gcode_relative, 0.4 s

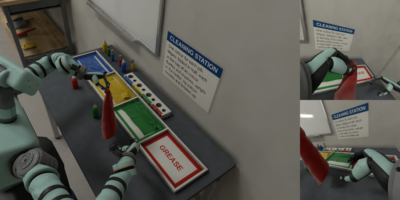R 444 -236 196, 1 83 -56, 100 -1 1, 44, tips 12 11 105, 18 68 106, 4 67 106. L 461 -51 363, 3 -86 -52, -100 -3 -1, 0, tips 13 -39 103, 18 -45 106, 3 -38 103. Base. Camera 104 -780 1066, 47 56 -68, 80 -59 7

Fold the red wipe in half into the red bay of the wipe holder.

T2 G91 G1 X0.6 Y6.4 Z-1.0 A15.8 B0.1 C-0.4 S0.0
